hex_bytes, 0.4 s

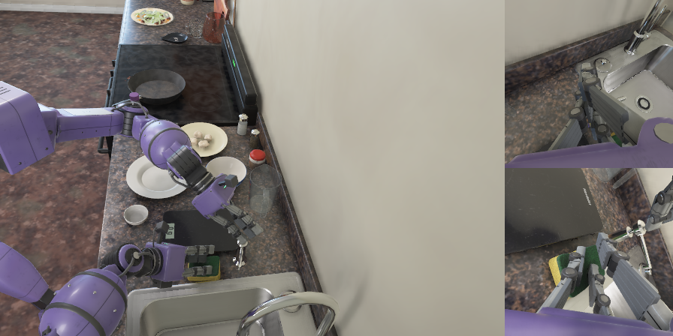R -41 862 544, 66 60 46, 75 -49 -44, 13. L 73 778 577, 72 57 -40, -28 -28 -92, 0. Camera 906, 7 68 73, 99 -10 0

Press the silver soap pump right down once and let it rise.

800800800800800800E5F7447BC88F800800800FD2
